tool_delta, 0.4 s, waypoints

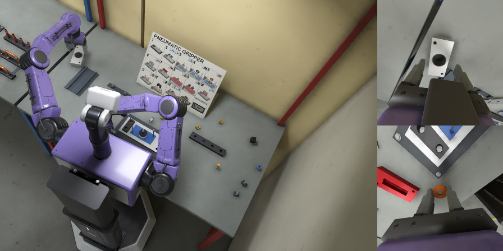R -198 1480 713, 0 100 0, 42 0 -91, 33. L -399 1467 1167, 0 100 0, 99 0 -11, 74. Base. Camera 1547, 12 88 45, 99 -13 0

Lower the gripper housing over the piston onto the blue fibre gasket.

R535516462500500519495 L499497537 B500500500
